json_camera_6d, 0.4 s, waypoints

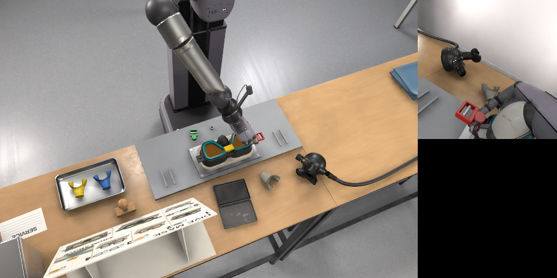R 147 -1 1252, 37 32 87, 37 81 -46, 8, tips 14 24 104, 14 51 105, 5 38 52, -9 36 46. Base. Camera 1163, 5 -49 -87
{"arm": {"position": [0.147, -0.001, 1.252], "rotation": [0.848, -0.497, -0.183, 0.375, 0.807, -0.456], "gripper": 0.008, "thumb": [0.014, 0.024, 0.104], "index": [0.014, 0.051, 0.105], "middle": [0.005, 0.038, 0.052], "ring": [-0.009, 0.036, 0.046]}, "base": [0.000, 0.000, 0.000]}

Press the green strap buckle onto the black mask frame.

{"arm": {"position": [0.134, -0.019, 1.230], "rotation": [0.884, -0.366, -0.290, 0.193, 0.852, -0.487], "gripper": 0.017, "thumb": [0.014, 0.018, 0.104], "index": [0.014, 0.060, 0.105], "middle": [0.005, 0.036, 0.057], "ring": [-0.009, 0.034, 0.051]}, "base": [0.000, 0.000, 0.000]}
